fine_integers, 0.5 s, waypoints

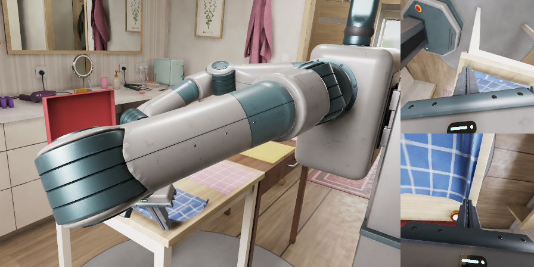R 612 273 30, 25 8 -97, 0 100 9, 2. L 386 288 29, 1 -50 -86, 91 36 -20, 2. Base. Camera -111 859 534, 55 -78 -30, -80 -59 7
61190,27319,3007,187,28912,1267,161,38580,28814,2882,15026,23406,-6242,172,0,0,0

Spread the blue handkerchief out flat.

61228,27246,3078,203,28831,1267,0,38540,28807,2917,15217,23336,-6251,11,22,-23,-3
